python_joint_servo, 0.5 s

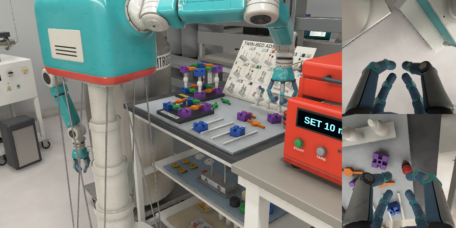R joints 52 88 -77 90 -85 61 -9, 399 -552 981, 1 -1 -100, -93 -36 0, 38, tips 0 -26 123, 26 0 123, 0 26 123, -26 0 123. L joints 6 30 -89 50 -163 21 -15, 82 341 532, 0 0 -100, 0 -100 0, 20, tips 0 17 123, 17 0 123, 0 -17 123, -17 0 123. Torso joints 590. Base. Camera -755 -1005 1361, 71 62 -34, 64 -76 -4
right.servo_j([0.907, 1.540, -1.352, 1.568, -1.479, 1.069, -0.158])
right.gripper.move(0.038)
right.move_thumb(0.000, -0.026, 0.123)
right.move_index(0.026, 0.000, 0.123)
right.move_middle(0.000, 0.026, 0.123)
right.move_ring(-0.026, 0.000, 0.123)
left.servo_j([0.101, 0.525, -1.554, 0.875, -2.844, 0.365, -0.264])
left.gripper.move(0.020)
left.move_thumb(0.000, 0.017, 0.123)
left.move_index(0.017, 0.000, 0.123)
left.move_middle(0.000, -0.017, 0.123)
left.move_ring(-0.017, 0.000, 0.123)
torso.move(0.590)
base.move(0.000, 0.000, 0.000)

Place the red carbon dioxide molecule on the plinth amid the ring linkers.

right.servo_j([0.882, 1.512, -1.350, 1.463, -1.447, 1.056, -0.247])
left.move_middle(0.000, -0.016, 0.123)
